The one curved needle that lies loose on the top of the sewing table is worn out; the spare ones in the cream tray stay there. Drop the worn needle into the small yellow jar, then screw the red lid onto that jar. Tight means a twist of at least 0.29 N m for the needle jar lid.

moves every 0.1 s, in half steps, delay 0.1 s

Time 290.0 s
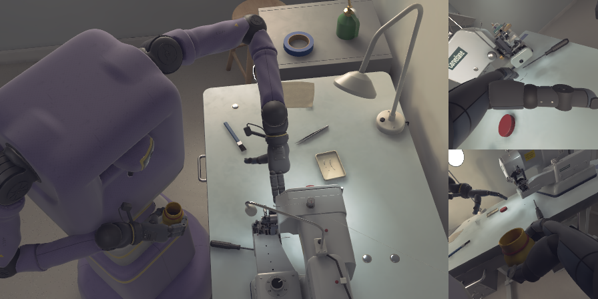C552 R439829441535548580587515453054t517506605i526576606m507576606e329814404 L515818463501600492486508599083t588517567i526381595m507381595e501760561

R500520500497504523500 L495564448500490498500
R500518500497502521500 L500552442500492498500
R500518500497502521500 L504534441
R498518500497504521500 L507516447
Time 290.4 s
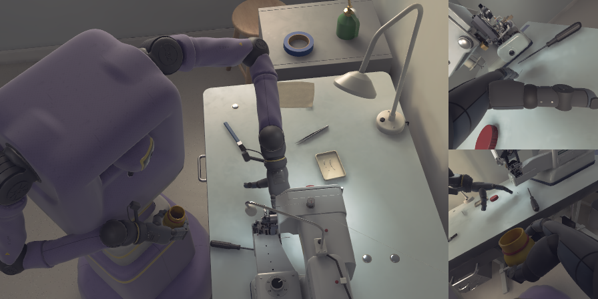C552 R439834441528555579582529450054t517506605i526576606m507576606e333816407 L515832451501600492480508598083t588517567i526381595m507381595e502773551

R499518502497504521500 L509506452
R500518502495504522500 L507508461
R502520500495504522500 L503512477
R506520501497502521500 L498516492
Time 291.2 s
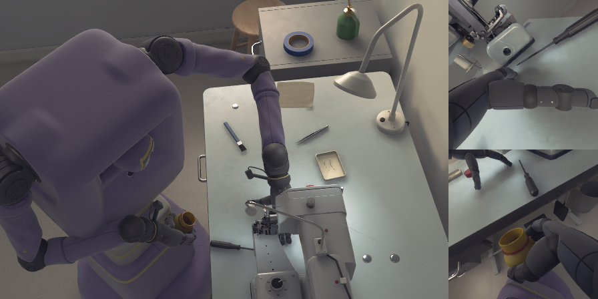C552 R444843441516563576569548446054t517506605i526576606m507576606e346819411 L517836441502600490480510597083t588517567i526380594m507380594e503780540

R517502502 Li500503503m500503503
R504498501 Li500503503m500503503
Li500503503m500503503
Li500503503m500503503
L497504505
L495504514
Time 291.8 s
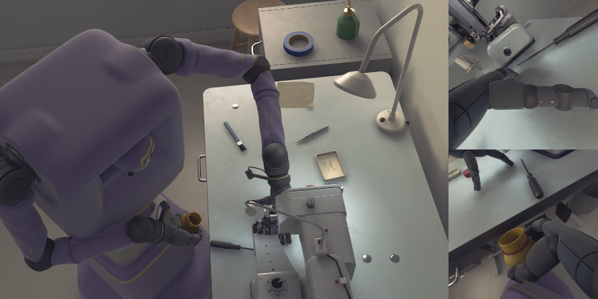C552 R448844442516563576570548446054t517506605i526576606m507576606e350819411 L517836440502599490480511597083t588517567i526381595m507381595e503780540

L492504525i500502501m500502501
L490504535i500499498m500499498
L488504542i500498497m500498497
L488502544
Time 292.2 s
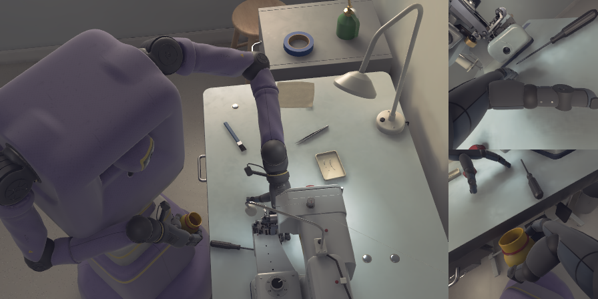C552 R448844442516563576570548446054t517506605i526576606m507576606e350819411 L516836444502599490480510597083t588517567i526380594m507380594e502779543

L488498542i500503502m500503502
L488498542i500507506m500507506
L490498542i500505505m500505505
L489500540
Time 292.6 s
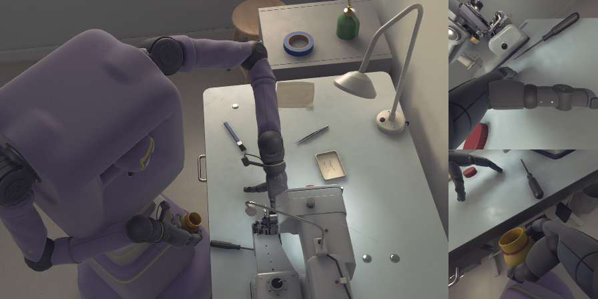C552 R448844442516563576570548446054t517506605i526576606m507576606e350819411 L514836453502600491480510597083t588517567i526379593m507379593e501775551

L490502533502498501500i500504504m500504504
Rt499519499 L493502520i500505504m500505504
Li500506505m500506505
hold
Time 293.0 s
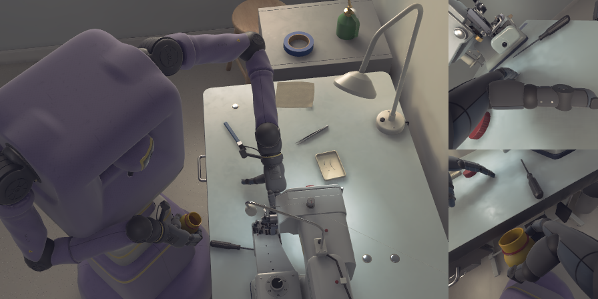C552 R448844442516563576570548446054t517506605i526576606m507576606e350819411 L513836459502599490479510597083t588517567i526380595m507380595e499772556

Li500505503m500505503
L497500503t489501512i500523510m500523510
L498488499t464497531i500539511m500539511
L501476494t439486536
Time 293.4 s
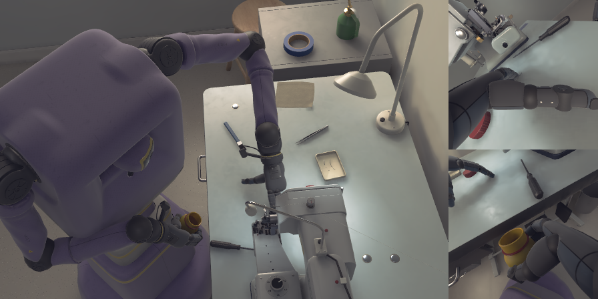C552 R448844442516563576570548446054t517506606i526576606m507576606e350819411 L513835459502599490479511597083t586517570i526385597m507385597e499772557

L503468487506502501500t441482524e515490484
L504460476507504502500i500514501m500514501
L508458467506504501500t482486502i500512500m500512500
L508460467508506500500t495492500i500512500m500512500
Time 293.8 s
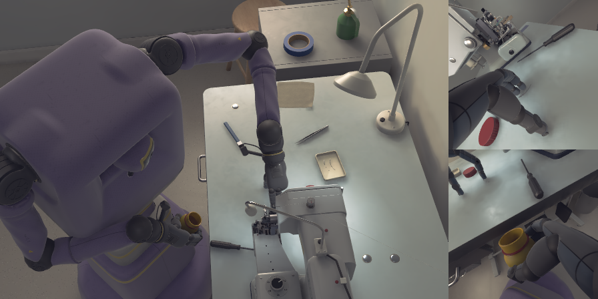C552 R448844442516563576569548446054t517506606i526576606m507576606e350820411 L514829456501600492480508598067t521503606i526420607m507420607e502770554

L507464469508506500500t499493500i500512500m500512500
L506468468506506501500t500493500i500512500m500512500
L505472472506506501500t500491500i500512500m500512500
L505476480504504501500t500491500i500505500m500505500
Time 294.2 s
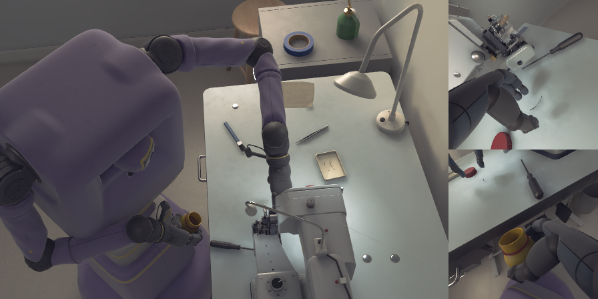C552 R448844442516563576570547446054t517506606i526576606m507576606e350820411 L516821449501600498484502599042t517493606i526435607m507435607e505770547

L501486489t500490500i500504500m500504500
L499494496t500489500
Lt500496499i500506499m500504499
Lt500495500i500501500m500501500
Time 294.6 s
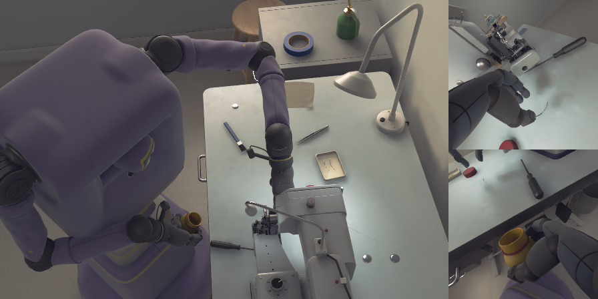C552 R448844442516563576570547446054t517506606i526576606m507576606e350820411 L517819446500600500486500599023t517481606i526442607m507442607e506770543

Lt500494499i500503499m500502500
Lt500498500i500499500m500499500
hold
Lt500501500
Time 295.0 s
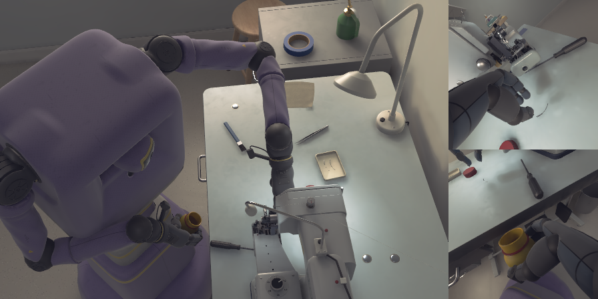C552 R448844442516563576570548446054t517506606i526576606m507576606e350820411 L517819446500600500486500599016t517476606i526444606m507444606e506770543

hold
hold
L499498502
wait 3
L497512505502502500500
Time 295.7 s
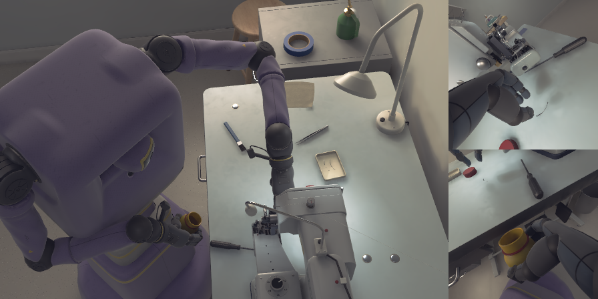C552 R448844442516563576570548446054t517506606i526576606m507576606e350820411 L517819447500600500486500599017t517476606i526444606m507444606e506770543

L496528509502504500500
L496536509500504500500
L496536509
L498532507500502500500
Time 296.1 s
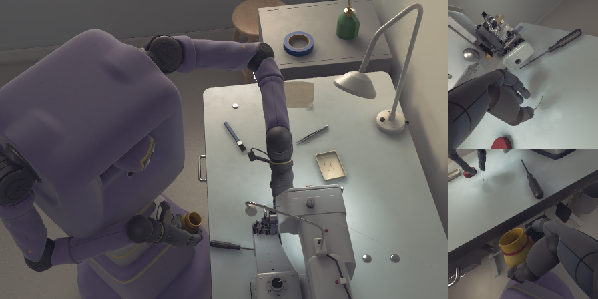C552 R448844442516563576570548446054t517506606i526576606m507576606e350820411 L517825448500600500488500599017t517476606i526444606m507444606e506772544

L497524503
L496518501
L496514501
L498506500
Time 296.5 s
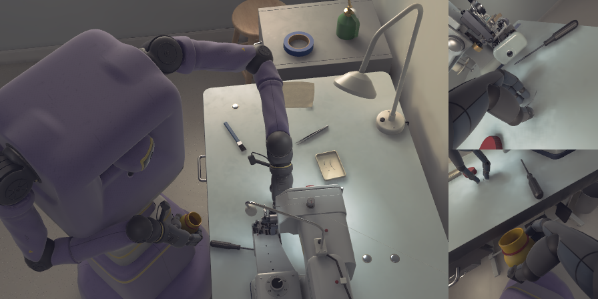C552 R448844442516563576570548446054t517506606i526576606m507576606e350820411 L517831449500600500489500599017t517476606i526444606m507444606e505774544

Lm500499501
hold
Lm500498501
Lt500495500i500504501m500503501
hold
L497506503t500495500i500504500m500504500
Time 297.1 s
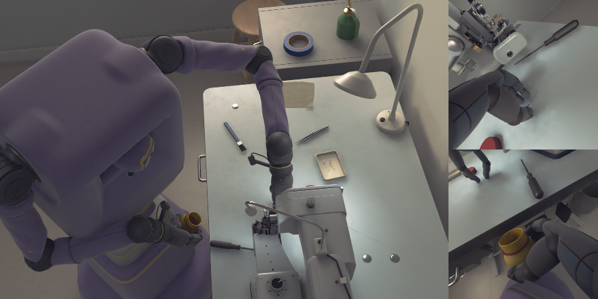C552 R448844442516563576570548446054t517506606i526576606m507576606e350820411 L517831448500600500489500599013t517475606i526446606m507446606e505774544

Rt501519499 Lt500495500i500505500m500505500
Lt500496500i500505500m500505500
Lt500495500i500505500m500505500
Lt500495500i500505500m500505500
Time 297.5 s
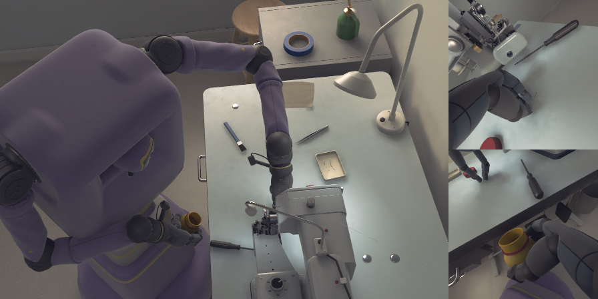C552 R448844442516563576570547446054t517506606i526576606m507576606e350820411 L517831448500600500489500599003t517470606i526452606m507452606e505774544

Lt500494500
Lt500493498i500503499
Lt501483493i500510495m500505497
Lt503474488i500515491m500508496
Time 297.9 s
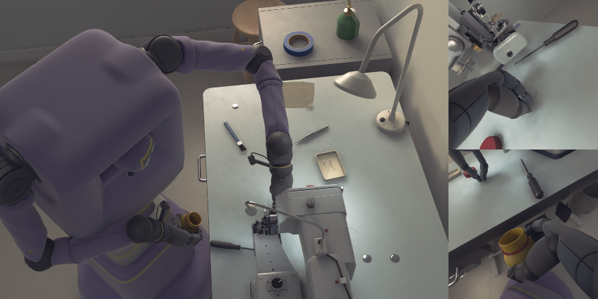C552 R448844442516563576570548446054t517506606i526576606m507576606e350820411 L517831449500600500489500599000t517467606i526456606m507456606e505774544

Lt503475488i500515491m500508496
hold
Lt503478489
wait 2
L479504499500506500500
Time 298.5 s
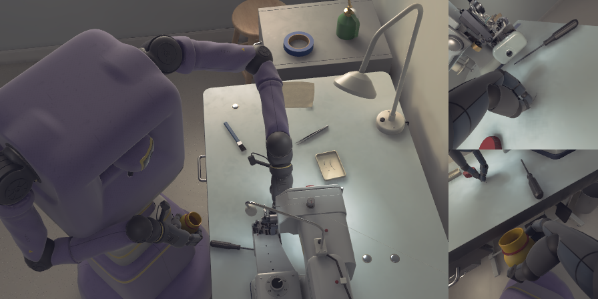C552 R448844442516563576570547446054t517506606i526576606m507576606e350820411 L517831449500600500489500599000t517462604i526458605m507458605e505774544

L458504498500512500500
L444504497500516500500
L437504497500518500500
L437504497500520502500
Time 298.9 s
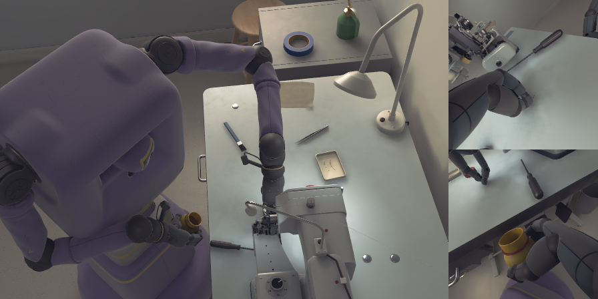C552 R448844442516563576570548446054t517506606i526576606m507576606e350820411 L509831448501600500498500600000t516458603i526459605m507459605e504775544

L435502497500520502500
L435502495500520502500
L435502495500518500500
L437502497502518500500
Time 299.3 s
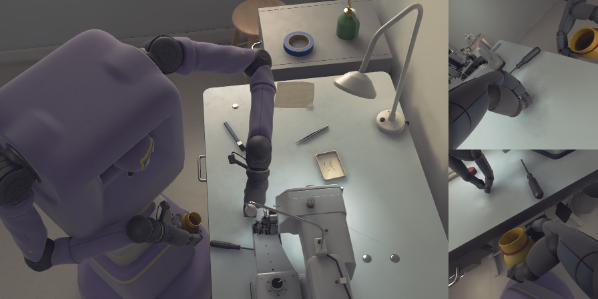C552 R448844442516563576570548446054t517506606i526576606m507576606e350820411 L496831447500600499513501599000t517458603i526459605m507459605e504777543

L439502496502520501500
L439502496500520502500e500508484
L439502496500518500500e500508484
L448502496500514500500
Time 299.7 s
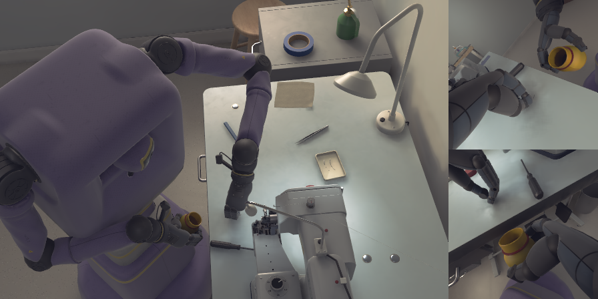C552 R448844442516563576570547446054t517506606i526576606m507576606e350819411 L483831446500600500526500596000t517458603i526459605m507459605e503779540

L458502498500512502500
L475502500
hold
Rt499519498
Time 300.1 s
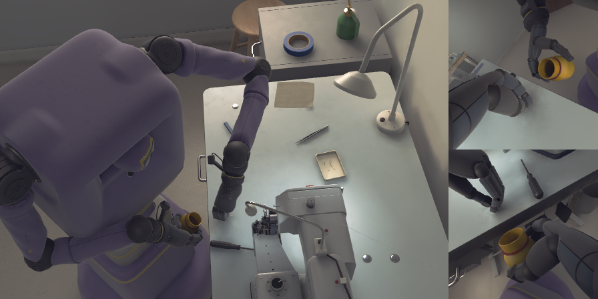C552 R448844442516563576570548446054t517506606i526576606m507576606e350819411 L477831445500600500533500594000t517458603i526460604m507459604e503780538

hold
R500498500e502500493 L496498501t503483491
R505498503498504499500e508500492 L498488500t502491495i500506496m500500499
R509500504496506499500e513498493 L500474500t501506500i500493500m500492501
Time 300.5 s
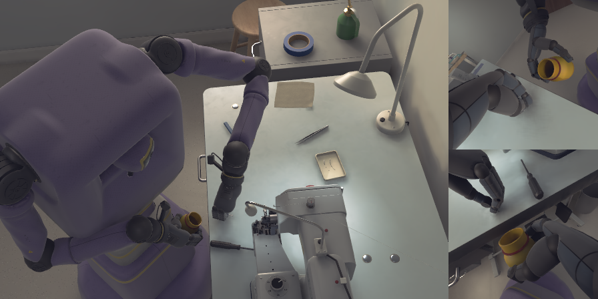C552 R448844442516563576569547446054t517506606i526576606m507576606e350819411 L477831445500600500533500594000t517458603i526459604m507459604e503780538

R512500505e515498494 L503458497t500517502i500487501m500488501
R512500507498504500500e518498489 L505452495t500518503i500486502
R512498507496506499500e524494465 L505456495m500490502
R510500506496506499500e528488446 L505464495m500493502
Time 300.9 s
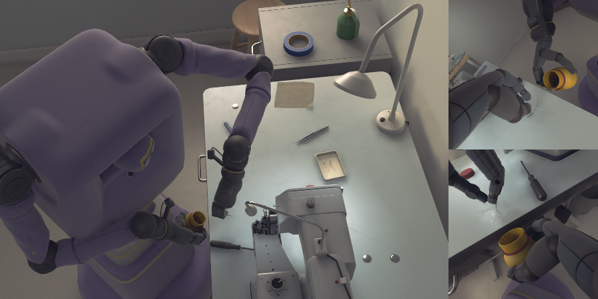C552 R451844443519565573567546442054t517506606i526576606m507576606e353819409 L477823444500600500533500594008t517471605i526448605m507448605e505778537

R505500503e521490458 L501480498
Re508494484
Li500499500m500499500
hold
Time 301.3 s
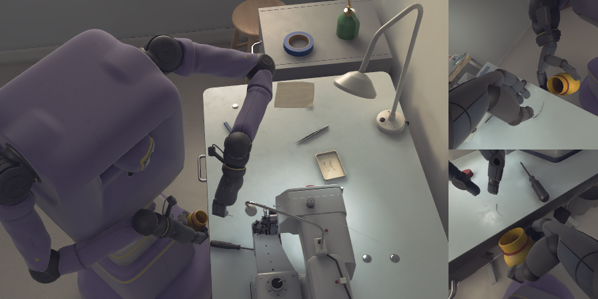C552 R453844443521566572566545440054t517506606i526576606m507576606e357817401 L478820444500600500533500594017t517476606i526444607m507444607e506776537

hold
hold
L505518503500498500500
L512538505500494500500
L512544505502494500500
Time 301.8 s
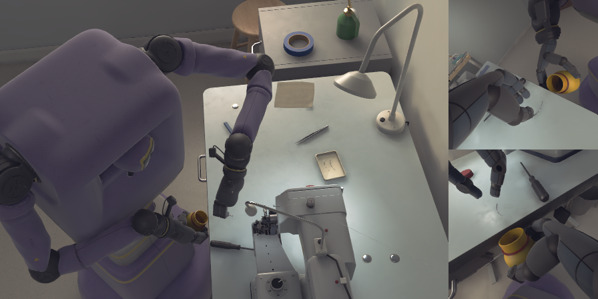C552 R452845443521566572566545440054t517506606i526576606m507576606e357817401 L479823444500600500532500595018t517476606i526443607m507443607e505776537

L507538502500496498500
L504530501
L500522502500498500500
L498510500
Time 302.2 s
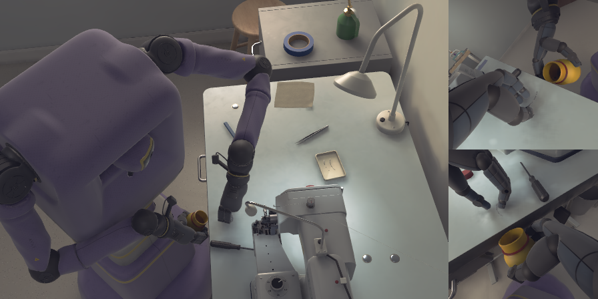C552 R452845443521566572566545440054t517506606i526576606m507576606e357817401 L481831445500600500529500596017t517476606i526443606m507443606e504779538

hold
hold
Lt500495500i500504500m500504500
hold
Lt500494500i500504500m500504500
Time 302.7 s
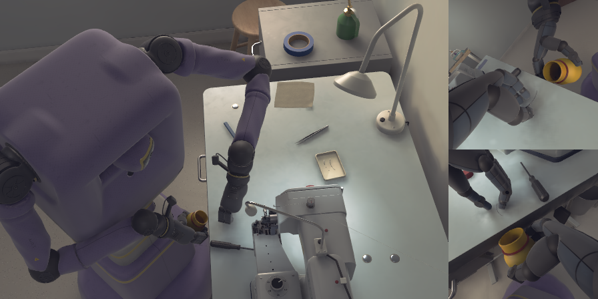C552 R452845443521566572566545440054t517506606i526576606m507576606e357817401 L481831445500600500529500596015t517476606i526445606m507445606e503780538

Lt500493499i500504500m500504500
Lt500493499i500504500m500504500
Lt500492499i500504500m500504500
Li500504500m500504500
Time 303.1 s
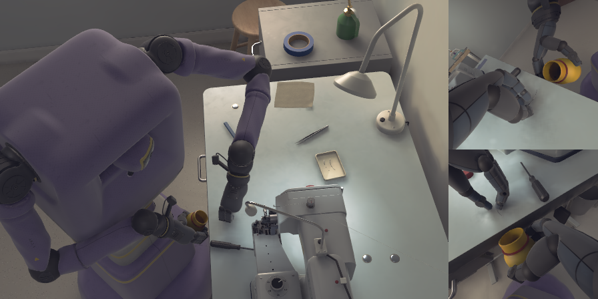C552 R452845443521566572566545440054t517506606i526576606m507576606e357817401 L481831445500600500528500596007t517473606i526451606m507451606e503779538

Lt500493499i500504500m500504500
Lt500492499i500504500m500504500
hold
Lt500492498i500503499
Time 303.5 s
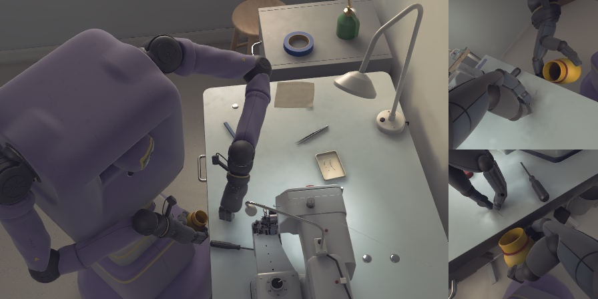C552 R452845443521566572566545440054t517506606i526576606m507576606e357817401 L481831445500600500528500596000t517470606i526455606m507455606e503779538

Lt501486495i500507497m500503499
L496506501t502482493i500510495m500505498
hold
hold
